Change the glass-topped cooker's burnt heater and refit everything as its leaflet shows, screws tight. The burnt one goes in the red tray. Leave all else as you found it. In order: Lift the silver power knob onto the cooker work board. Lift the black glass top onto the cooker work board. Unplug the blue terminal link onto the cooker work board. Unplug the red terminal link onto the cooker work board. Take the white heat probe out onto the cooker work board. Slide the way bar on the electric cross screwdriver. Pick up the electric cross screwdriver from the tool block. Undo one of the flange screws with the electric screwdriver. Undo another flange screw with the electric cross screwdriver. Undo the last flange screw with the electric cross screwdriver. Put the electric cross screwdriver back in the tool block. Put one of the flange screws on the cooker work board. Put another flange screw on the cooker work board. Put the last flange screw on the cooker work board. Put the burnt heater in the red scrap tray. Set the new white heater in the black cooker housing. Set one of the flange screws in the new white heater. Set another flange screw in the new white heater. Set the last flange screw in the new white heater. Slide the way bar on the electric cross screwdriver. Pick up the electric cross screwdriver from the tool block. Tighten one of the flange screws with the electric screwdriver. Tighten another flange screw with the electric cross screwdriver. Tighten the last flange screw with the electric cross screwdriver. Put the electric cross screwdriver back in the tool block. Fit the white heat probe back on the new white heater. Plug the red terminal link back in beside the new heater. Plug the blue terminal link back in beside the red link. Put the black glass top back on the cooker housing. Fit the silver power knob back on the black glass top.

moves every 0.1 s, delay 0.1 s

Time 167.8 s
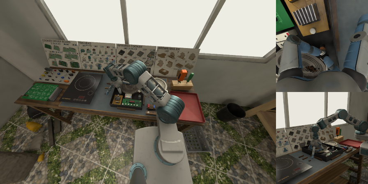C555 R455681382511599505462500592018t500481627i624500638m500519627r376500638e496583337 E503555

hold
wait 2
R501501500t500505500m500495500
hold
R500500500t500505500m500495500
Rt500505500m500495500
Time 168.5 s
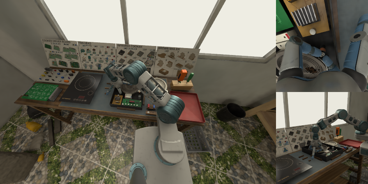C555 R455682382511599505462500592009t500486627i624500638m500514627r376500638e496583337 E503555

Rt500505500m500495500
Rt500499500m500500499
Rt500501499i499500501m500497498r501500501
Rt500503498i496500503m500496497r504500504
Rt500503499i494500505r506500505
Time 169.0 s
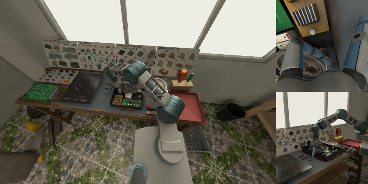C555 R455682382511599505462500592005t500488627i623500639m500512627r376500638e496583337 E503555

Ri493500506r506500505
Ri493500505r505500504
Ri493500505r507500505
hold
Ri494500504r507500505
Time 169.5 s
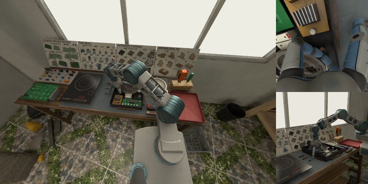C555 R455681382511599505462500592003t500489627i613500647m500511627r384500645e496583337 E503555

R500500500
R500497500r507500505
R500496500
hold
hold
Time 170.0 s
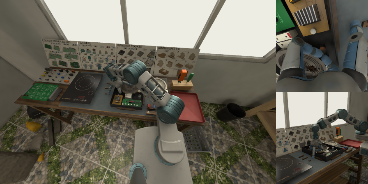C555 R455680382511599505461500592003t500489628i608500650m500511627r389500648e496583337 E503555

hold
Ri498500501r503500502
Ri497500502r504500502
Ri498500501m500498498
Rt500501499i501500499r502500501
Ri504500498m500498499r500500501
Ri505500497r498500499
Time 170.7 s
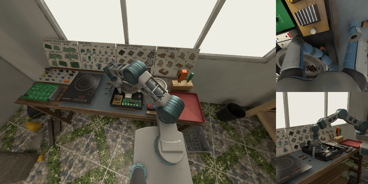C555 R455680382511599505461500592003t500489628i606500651m500511627r390500649e496583337 E503555

Ri505500497r497500498
Ri505500497r495500496
Ri504500497r493500495
R500499501i504500497m500499499r494500495
R500498501i504500496
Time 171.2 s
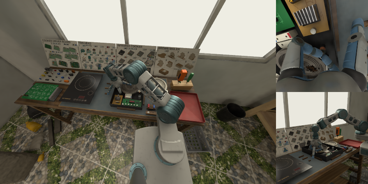C555 R455680382511599505462500592003t500489628i614500647m500511628r385500646e496583337 E503555

R501496500i505500496r497500498
R501495500
R500495500
R499495500
R500496500i501500499
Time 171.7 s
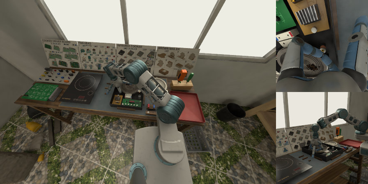C555 R455679383511599505462500592003t500489628i619500642m500511628r380500642e497582337 E503555

hold
hold
hold
R500488499
R501476498
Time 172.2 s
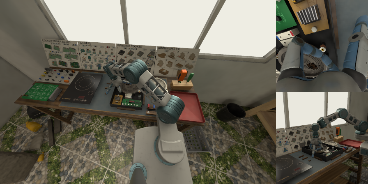C555 R456677382511599505462500592003t500489628i620500642m500511628r380500642e497581336 E503555

R509467493500497500500
R521467487499495500500
R533477480499492500500
R542491473499490500500
R545498470499489500500
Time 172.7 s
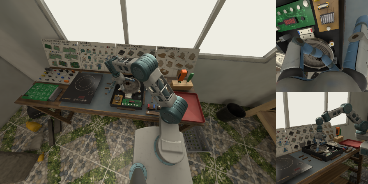C555 R466663376510599506453500588003t500489628i620500642m500511628r380500642e507570331 E503555

R546499469499488500500e544481478
R546499470499488500500e544482477
R547499470499489500500
R546499470498489500500
R545500469498488500500
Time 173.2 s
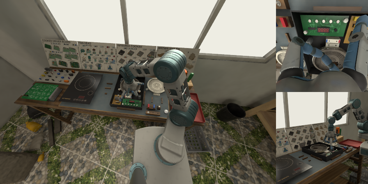C555 R492663358507599507434500575004t500489628i620500642m500511628r380500642e534557316 E503555

R546499470499488500500
R546499470499489500500
R546499470498489500500
R545500470498489500500
R543504470499490500500
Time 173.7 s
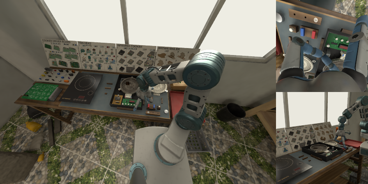C555 R514663343505600507420500561004t500489628i620500642m500511628r380500642e551551305 E503555

R539508471499491500500
R529515474499493500500e518501481
R519521478499495500500e506505488
R511525481e495508496
R505527485e489509501
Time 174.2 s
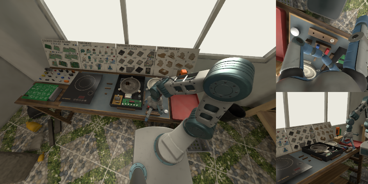C555 R530671329504600507413500549004t500489628i620500642m500512628r380500642e562550294 E503555

R502526488e487509504
R502521490
R501512495
R500504498
hold
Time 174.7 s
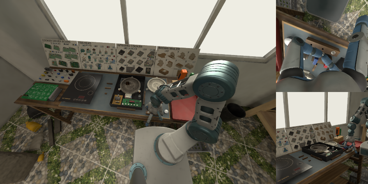C555 R531680325504600507413500549004t500489628i620500642m500512628r380500642e557553296 E503555

hold
hold
R500502497
R501505495
R500506496
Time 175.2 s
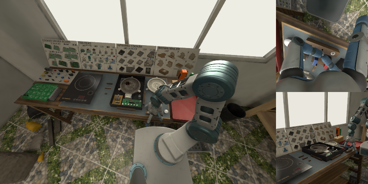C555 R531681324504600507413500549004t500489628i620500642m500512628r380500642e557553296 E503555

R500505500
hold
hold
hold
R500501500
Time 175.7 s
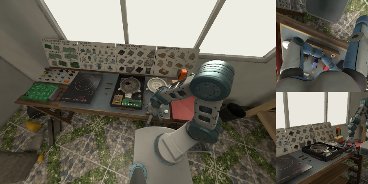C555 R531683323504600507413500549004t500489628i620500642m500512628r380500642e555554297 E503555

R499502501
R499503502
R499503502
R500502501
R500502500
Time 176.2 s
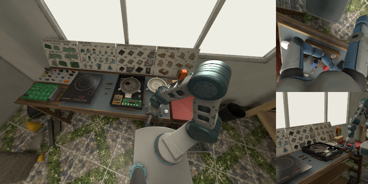C555 R531684324504600507413500549004t500489628i620500642m500512628r380500642e554555298 E503555

hold
hold
hold
R500503499
R500505499
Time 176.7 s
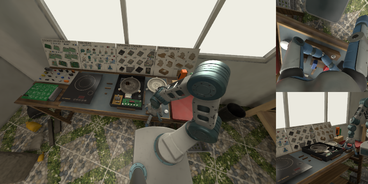C555 R531684324504600507413500549004t500489628i620500642m500512628r380500642e554555298 E503555

hold
R500501500
hold
Rr499500499
R500500500
hold
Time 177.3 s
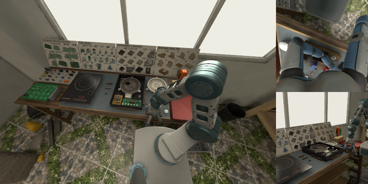C555 R531686324504600507413500549004t500489627i620500642m500512628r380500642e553556299 E503555

hold
hold
Rt500501500m500499500
Rt500498500m500502500
Rt500495500m500505500
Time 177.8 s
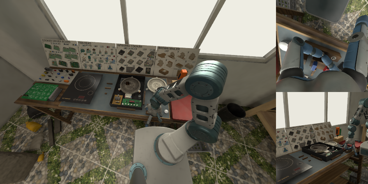C555 R531686324504600507413500549004t500489628i620500642m500512628r379500641e553556299 E503555

Rt500492500i501500499m500508500r499500499
Ri502500498m500506500r498500498
Ri503500497r497500498
Rt500499500
R500496500i502500498r498500498
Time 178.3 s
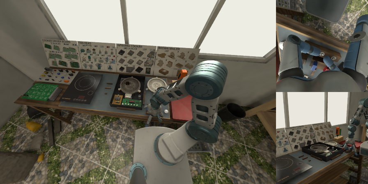C555 R531686324504600507413500549019t500481628i622500640m500519628r378500640e553556299 E503555

R500490500
R500481502
R500472507
R498465515500499500500
R495459525
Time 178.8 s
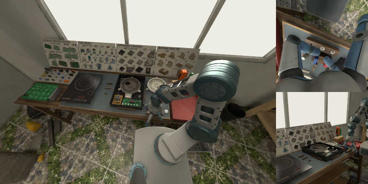C555 R531678325503600507413500549019t500481628i624500638m500519628r376500638e559552295 E503555

R489464535499498500500
R482478544498496500500
R476491550497495500500
R474499552498494500500
R474501552498494501500
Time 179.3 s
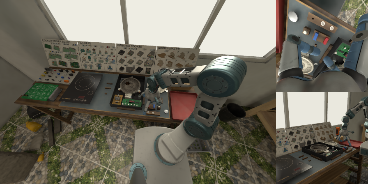C555 R524663344502600504410500544019t500481628i624500638m500519628r376500638e560552301 E503555

R474502551498494501500
R474503551499494501500e476522539
R473503551499493501500
R474502551499493501500
R473502552499494501500
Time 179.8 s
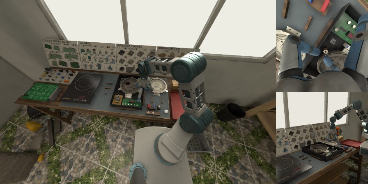C555 R510665371501600500406501533019t500481628i624500638m500519628r376500638e546562322 E503555

R473503551499494501500
R474503551498494501500
R474503551498494501500
R473503551499494501500
R475503548499494501500
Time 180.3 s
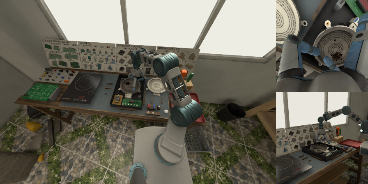C555 R496666398500600494402501522019t500481628i624500638m500519628r376500638e532577344 E503555

R477505543499495501500
R480509537500496501500e473544528
R486515526500497501500e479539519
R493518515
R497512507
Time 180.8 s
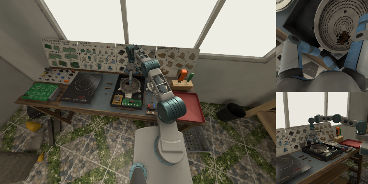C555 R485670419499600491401500513019t500481628i624500638m500519628r376500638e517598360 E503555

hold
hold
hold
hold
R499507501
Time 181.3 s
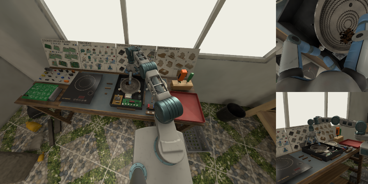C555 R484673421499600492401500513019t500481628i624500638m500519628r376500638e516601361 E503555

R499515501
R499518501
R499515501
R500512501
R500511500
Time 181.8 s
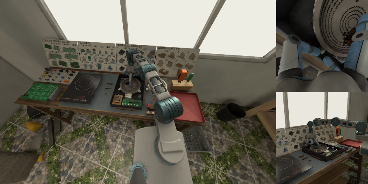C555 R484679421499600492401500513019t500481628i624500638m500519628r376500638e515605362 E503555

hold
R500502500
hold
hold
hold
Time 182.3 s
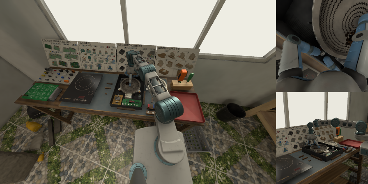C555 R484682422499600493401500513019t500481628i624500638m500519628r376500639e515606362 E503555

Rr499500499
Rt500505500m500494500
hold
R501502499t500505500
Rt500505500m500494500
Rt500503500m500494499
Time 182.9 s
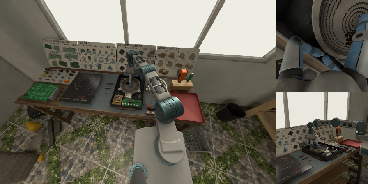C555 R484682422499600493401500513007t500487628i624500638m500513628r376500639e515606362 E503555

Rt500499500
Rt500501499i499500501m500499498r501500500
Rt500502498i495500504m500498497r503500502
Ri493500506r506500505
Rr506500505
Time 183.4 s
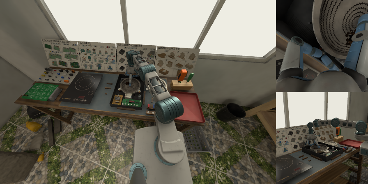C555 R484682422499600492401500513003t500488627i623500639m500510627r378500640e515606362 E503555

Rt500502499i493500505r505500504
Ri493500505r506500505
Ri493500505r506500504
Ri495500504r506500504
R499500500r507500504
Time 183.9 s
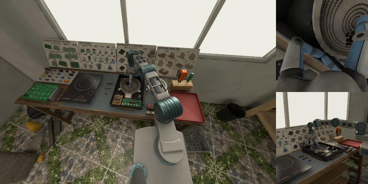C555 R484682421498600491401500513003t500489627i620500641m500511627r388500647e515607362 E503555

R499498500
R499496500
Ri495500504
Ri495500504m500497498
hold
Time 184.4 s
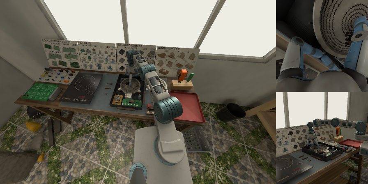C555 R484681421499600492401500513003t500489627i617500643m500511627r392500650e515606362 E503555

Ri495500504r500500501
Ri494500504
Ri493500505r502500502
Rm500498498
Ri495500504m500498499r501500500
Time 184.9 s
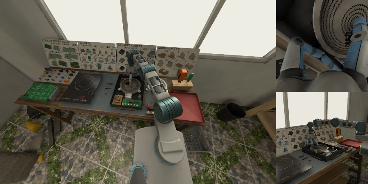C555 R484681421498600491401500513003t500488627i616500644m500511627r393500651e515606362 E503555

Rt500501500r498500498
Rm500499499r495500497
Ri496500503r494500496
Ri498500502r494500497
Ri499500501r496500497
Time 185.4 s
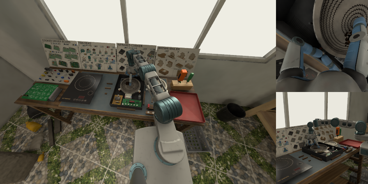C555 R484680421498600491401500513003t500489627i616500645m500511627r389500648e515606362 E503555

Ri499500500r496500497
R499501500i502500498m500499499r496500497
R499503500i500500499r495500496
R499504499t500500499i501500500
Rt500497500i501500499m500503500r495500496
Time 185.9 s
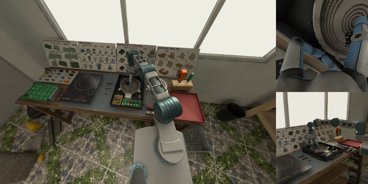C555 R484681421498600492401500513003t500489627i618500643m500511627r382500644e515606362 E503555

R499502500t500494500i502500498m500507500r495500495
Rt500493500i503500498m500507500
Rm500506500r497500497
Rt500498500i502500498m500503500
R500500500i503500498
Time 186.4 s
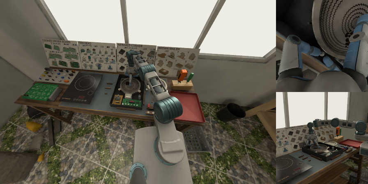C555 R484682421499600491401500513018t500481627i622500640m500518627r377500639e515606362 E503555

R500500499i503500497
R500499499i502500498
Ri500500499
Ri499500501
R500500500
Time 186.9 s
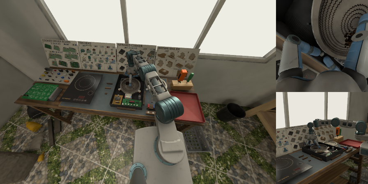C555 R484682421499600492401500513018t500481627i624500638m500519627r376500638e515606362 E503555

hold
hold
R501500500
Rt500505500m500495500
hold
Rt500505500m500495500
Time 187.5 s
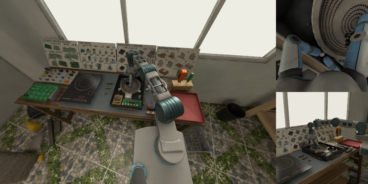C555 R484682421499600492401500513014t500484627i624500638m500517627r376500638e515606362 E503555

Rt500505500m500495500
Rt500505500m500495500
Rt500499500m500495500
Rt500500499m500499499
R500501500t500501498i497500502m500498497r503500502
